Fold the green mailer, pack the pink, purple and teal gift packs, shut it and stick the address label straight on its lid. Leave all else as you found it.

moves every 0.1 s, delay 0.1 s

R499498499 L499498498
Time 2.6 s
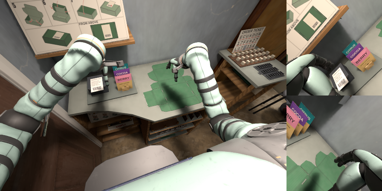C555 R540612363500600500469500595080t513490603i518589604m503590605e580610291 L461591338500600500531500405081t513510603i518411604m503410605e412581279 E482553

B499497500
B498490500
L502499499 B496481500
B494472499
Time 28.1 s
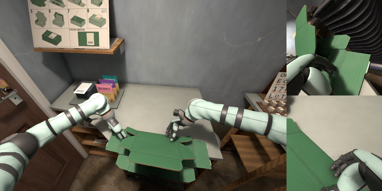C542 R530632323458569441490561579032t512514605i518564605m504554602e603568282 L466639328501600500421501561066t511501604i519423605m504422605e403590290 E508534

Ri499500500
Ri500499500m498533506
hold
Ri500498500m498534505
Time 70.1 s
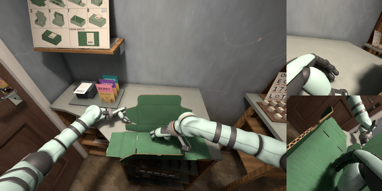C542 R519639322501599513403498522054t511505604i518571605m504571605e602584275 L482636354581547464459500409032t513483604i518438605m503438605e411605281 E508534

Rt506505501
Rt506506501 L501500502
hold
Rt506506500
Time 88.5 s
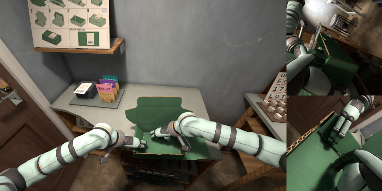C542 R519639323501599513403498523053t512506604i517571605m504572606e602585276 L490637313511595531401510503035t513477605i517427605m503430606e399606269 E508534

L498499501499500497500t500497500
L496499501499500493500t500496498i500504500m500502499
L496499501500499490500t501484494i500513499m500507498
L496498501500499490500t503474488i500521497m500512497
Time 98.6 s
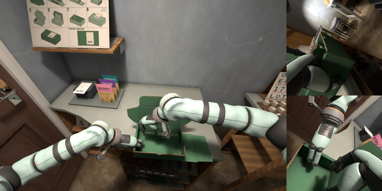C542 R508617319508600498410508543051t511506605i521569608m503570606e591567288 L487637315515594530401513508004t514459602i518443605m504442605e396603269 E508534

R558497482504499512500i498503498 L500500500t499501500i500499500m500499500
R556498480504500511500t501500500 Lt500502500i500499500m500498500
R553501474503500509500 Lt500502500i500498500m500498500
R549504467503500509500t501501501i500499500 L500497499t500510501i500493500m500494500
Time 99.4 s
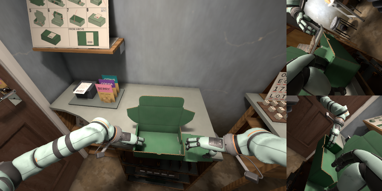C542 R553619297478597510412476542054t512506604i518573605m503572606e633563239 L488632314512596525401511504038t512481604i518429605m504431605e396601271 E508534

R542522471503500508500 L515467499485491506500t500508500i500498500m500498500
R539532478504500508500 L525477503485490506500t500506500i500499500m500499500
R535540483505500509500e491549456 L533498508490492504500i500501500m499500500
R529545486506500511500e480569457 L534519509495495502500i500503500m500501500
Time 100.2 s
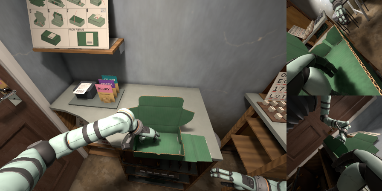C542 R577652284442577527430437533054t512506605i517573605m503572606e621598202 L504636318500600506401501486046t513490604i518431605m504431605e413600288 E508534

R487523521506500512500e462539529 L498515500
R489509520503500506500e477521524 L498511500
R494502513e489510514 L498511500
Re497503504 L498511500
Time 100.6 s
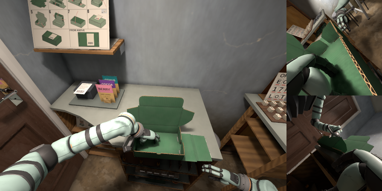C541 R573661293430564533442423527054t512506605i517573605m503572606e604616213 L505639319500600507401501486047t512491604i518432605m504431605e415603287 E508534

R498499502500500500500
Li500499501
Lt501498501
hold
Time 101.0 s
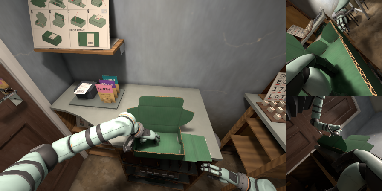C541 R572661294430564533442423527054t512506605i517573605m503572606e603617214 L505639319500600507401501486047t512491604i518432605m504431605e415603287 E508534

hold
R499499502 Lt501498501
R499499503 Li500498500
hold
hold
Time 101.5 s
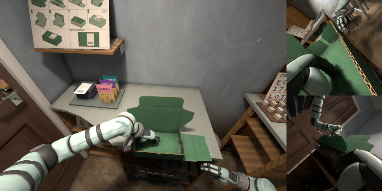C541 R572661294430564533442423527054t512506605i517573605m503572606e603617215 L505639319500600507401501486046t512491604i518432605m504431605e415603287 E508534

R501498503500499500500
R502496505499498499500e501501506
R503490506499497499500e500501505 Lt502498501
R504482506500497500500e500500503
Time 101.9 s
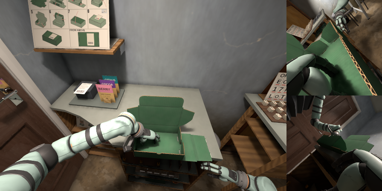C541 R573660295430564532441423527054t512506605i517573605m503572606e603617216 L505639319500600507401501486046t512490605i518432605m504431605e415603287 E508534

R504473505500497500500e500500499
R503466505499497498500e502499497
R501461508499495497500e510493502 Li500498500
R498458511498492496500e517487509
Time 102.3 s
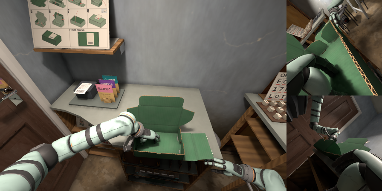C542 R575650297430566528439425524054t512506605i517573605m503572606e603617216 L505639319499600507401500486046t512490605i518432605m504431605e415603287 E508534

R493457513498490495500 Lt502498500i500498501
R487459515498489494500m500501499
R480462517498488493500 Li500497501
R474465517499488492500 Lt502497500
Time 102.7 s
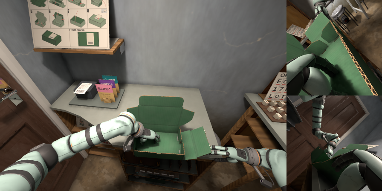C542 R572632302432572516430431517054t512506605i517573605m503572605e611611222 L505639319500600507401501486046t512491605i518432606m504431605e415603287 E508534

R468471514499491492500m500502500 Li500497500
R464478512499494493500
R466486509502499495500 L498512500i500497500
R469492507504503496500 Li500497500
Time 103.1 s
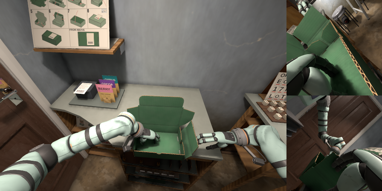C542 R559619307440580506420440507054t512506605i517573605m503572605e614605235 L505639319500600507401501486046t513490604i518432606m504431605e415603287 E508534

R472496506506505498500
R474499506509506499500t500498500i500502500m500503501
R476504504510507497500i500503500m500502501 Li500497500
R478509502511507495500t500497500i500506500m500502500 Lt502497500
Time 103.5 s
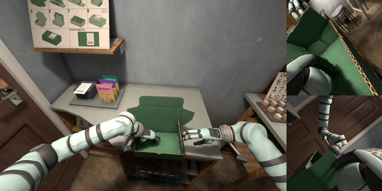C542 R546618310445582517418443507054t512506605i518571605m503574605e609610236 L505639319500600507401501486046t513490604i518432605m504431605e415603287 E508534

R481513501510506493500t500497500i500508500m500502500
R485515501507505491500
R490514501503503491500i501505499m500501500
R494511502500501492500t500502500i501500500m500497500 Li500497500
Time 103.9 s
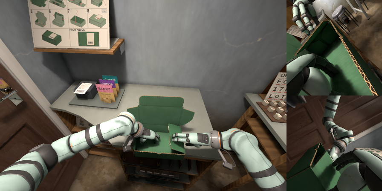C542 R539622311454583532414449507061t512503605i517577606m503576605e604615233 L505639319500600507401501487046t513490604i518431605m504431605e415603287 E508534

R496508502499500486500t500504500i500496500m500496500
R496506502498499480500i500494500m500495500 Lt502497501
R496505502498500478500t500504500m500495500e505488525
R497505502498500478500t500504500i500494500m500495500e502489524
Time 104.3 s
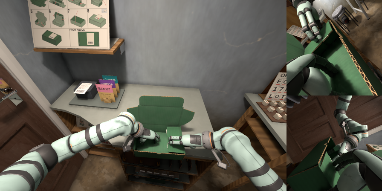C542 R537627312474591533405470508057t512505605i518577605m503573606e605613238 L505639319500600507401501486046t513490604i518431605m504431605e415603287 E508534

R499507501498500485500t500504500i500494501m500496500
R502509501499500494500t500499500i500494501m500495500 Lt502498501i500498501
R503511501500500498500i500495500m500495500
R503511500t501506500m500498500
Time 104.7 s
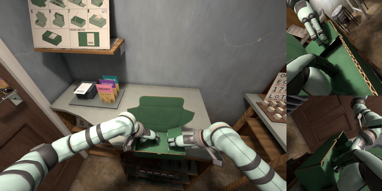C542 R537631312495595531401492508050t512508605i518572606m503569606e606610244 L505639319500600507401501486046t513489604i518431605m504431605e416603287 E508534

R503509500 Li499498500
R504507501500500502500t501509499i500497500m500498499
R504506501500500503500t500507499i500496500m500496499
R504506500500500503500i500495500
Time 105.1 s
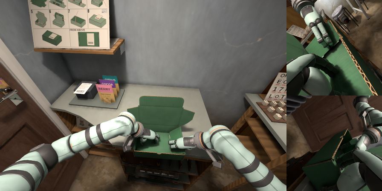C541 R539635312494595532401491508041t513513604i518569605m503566605e605612242 L505639319500600507401501486046t513490605i518431606m504431605e416603287 E508534

R504504500500500501500t500504500i500495500m500496500
R505502501500500499500t500504500i500495500m500496500
R503501501m500496500 Li500498500
Rt500505499i500494499m500495499
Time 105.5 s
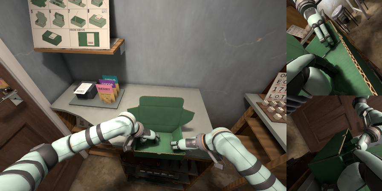C541 R540637312492595532401489508032t513519604i518564605m503563605e605612239 L505639319500600507401501487046t513490605i518431605m504431605e416603287 E508534

Rt500506499i500494499m500494499 Lt502499500
Rt500506499i500493499
Rt500506499i500493499m500495499
R501499500t500508498i500493499m500495499
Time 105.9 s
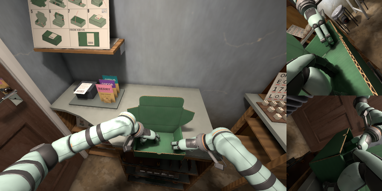C542 R541637312493595532401490508024t513523603i518560605m503559605e606612239 L505639319500600507401501487046t513490604i518431605m504431605e416603287 E508534

R502499500500500504500t501509498m500494499 Li500499500
R504498500500500508500t501510498i500492499
R505498500501500509500t501511497i499491498m501493498
R505497501501501510500t501512497i499489498m501491498
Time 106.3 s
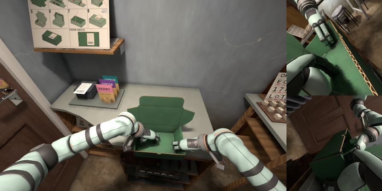C542 R541637311487594532402484508021t513525603i518559605m503558605e606612237 L505639319500600507401501486046t513490604i518431605m504431605e416603287 E508534

R504497501501501510500i499488497m500490497 Li499499501
R503497500501500509500t501512496i500487496m500489496
R503497500501500506500t501512496
Rt501514495i499487496m500489496
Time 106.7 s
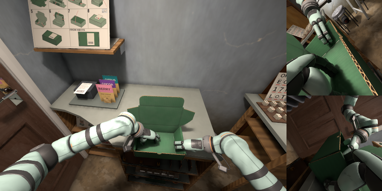C542 R542636311474591533405470508019t513527603i518558605m503558606e605614233 L506639319500600507401501487046t513490604i518431605m504431605e416603287 E508534

Rt502515495i499487496
Rt502516494i499486495m500488495
Lt502499501i499500500
Rt502517493i499485495m501487495
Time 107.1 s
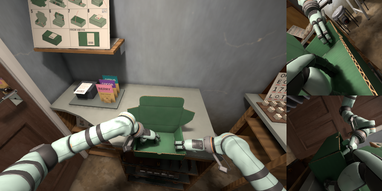C542 R542636311472590533406468508018t513527603i518558605m503558606e605614232 L506639319501600507401502487046t513490604i518431606m504431605e416603287 E508534

Rt502518493i499484495
Rt502520492i500484495m501487495
Rt502521491i500484495m500487495 Li500499500
Rt502522490i500484495m500487495
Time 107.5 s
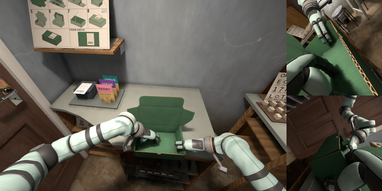C542 R542637311472590533406468508014t513529603i517555604m504555605e605614232 L505639319500600507401501487046t513490604i518432606m504431605e416603287 E508534

R500497500500500502500t502524489m500487495
R500496500500499504500t503525488i499485494
R500496500t503526487m501488495
Rt503527486i498487495
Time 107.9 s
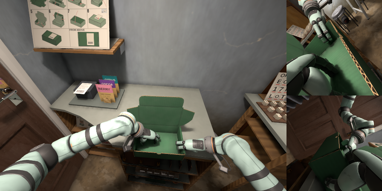C542 R542636311470589533406465507005t514531603i518548603m503549604e605615232 L505639319500600507401501487047t513491605i518432605m504431605e415603287 E508534

hold
Lt501498501
hold
hold
R499499500t503526487 L498506500500499500500t501501501i499495500m500498500
